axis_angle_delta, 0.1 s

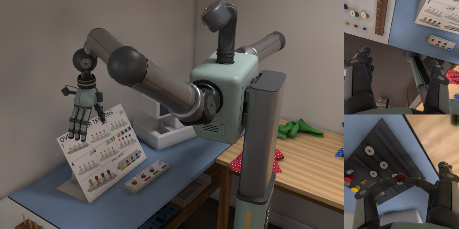R 145 -738 94, 0 -1 -100, -69 72 -1, 14, tips 0 -18 129, 23 84 142, 0 13 130, -23 87 141. L 409 339 428, 0 0 -100, 0 -100 0, 126, tips 0 76 145, 23 -74 147, 0 -74 147, -23 -74 147. Base. Camera -312 1330 1047, 35 -83 -43, -92 -40 2

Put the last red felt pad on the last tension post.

right position: 2.0 5.5 1.0; rotation: 0.98 -0.15 -0.13 0.5; gripper: 0.0; thumb: 0.0 0.3 -0.2; index: 0.0 -0.1 0.0; middle: 0.0 -0.5 -0.2; ring: 0.0 0.5 -0.4
left position: 0.1 0.0 0.0; rotation: -0.75 -0.66 -0.01 0.1
base: 0.0 0.0 0.0
